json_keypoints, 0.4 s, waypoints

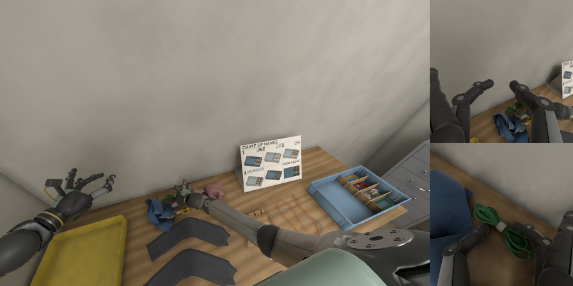R 643 43 20, 65 46 -61, 65 -75 13, 44, tips 0 -32 145, 23 103 129, 0 30 147, -23 102 129. L 554 238 398, 85 -48 -20, -49 -87 0, 28, tips 0 24 145, 23 -103 129, 0 -22 147, -23 -102 129. Base. Camera 132 -27 817, 73 -26 -64, -33 -94 0
{"right": {"points": [565.5, -11.7, 92.6, 622.5, 67.1, 15.4, 664.2, 18.7, 23.7], "thumb": [0.0, -32.3, 144.8], "index": [23.0, 102.7, 129.1], "middle": [0.0, 29.8, 147.0], "ring": [-23.0, 102.4, 129.4]}, "left": {"points": [452.0, 295.0, 423.1, 542.8, 216.8, 398.6, 566.1, 258.4, 398.4], "thumb": [0.0, 23.8, 145.1], "index": [23.0, -102.8, 128.6], "middle": [0.0, -21.6, 146.6], "ring": [-23.0, -102.2, 129.4]}, "base": [0.0, 0.0, 0.000]}

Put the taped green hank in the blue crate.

{"right": {"points": [565.4, -12.6, 88.2, 627.2, 59.9, 11.0, 659.8, 21.7, 17.9], "thumb": [0.0, -27.4, 144.8], "index": [23.0, 101.9, 129.4], "middle": [0.0, 21.4, 146.7], "ring": [-23.0, 102.0, 129.8]}, "left": {"points": [453.1, 295.5, 422.7, 543.9, 217.3, 398.1, 567.2, 258.9, 397.9], "thumb": [0.0, 24.2, 145.1], "index": [23.0, -102.9, 128.6], "middle": [0.0, -21.5, 146.6], "ring": [-23.0, -102.3, 129.3]}, "base": [0.1, 0.2, 0.000]}
